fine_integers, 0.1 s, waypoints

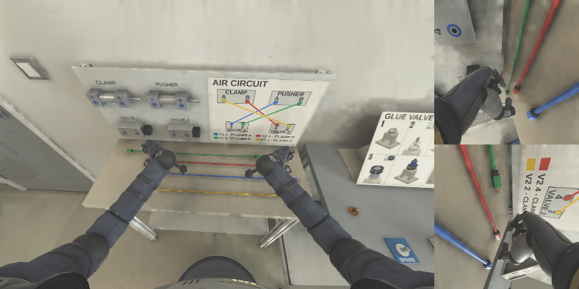R 538 -305 29, -4 -76 -64, 100 -5 0, 17, tips 17 24 106, 17 70 108, 6 44 74, -10 40 66, -21 39 60. L 562 323 32, 0 77 -64, -100 0 0, 17, tips 17 -25 107, 17 -70 108, 6 -43 74, -10 -40 66, -21 -39 60. Base. Camera 127 1 652, 64 1 -77, 2 -100 0
53805,-30492,2935,17487,16716,-8174,1721,1683,2439,10600,1689,6964,10780,625,4356,7425,-971,4001,6645,-2140,3924,5971,56203,32337,3188,-17004,17015,7930,1671,1739,-2475,10666,1688,-6966,10780,609,-4327,7414,-990,-4013,6606,-2133,-3904,5987,0,0,0

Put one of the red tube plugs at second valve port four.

53969,-30701,2512,17462,16722,-8118,1706,1677,2423,10599,1674,6973,10783,624,4357,7505,-976,4098,6592,-2102,3972,5798,56183,32402,2854,-17005,17019,7923,1694,1671,-2450,10715,1674,-6974,10783,607,-4334,7369,-978,-4021,6657,-2066,-3909,5996,0,0,7
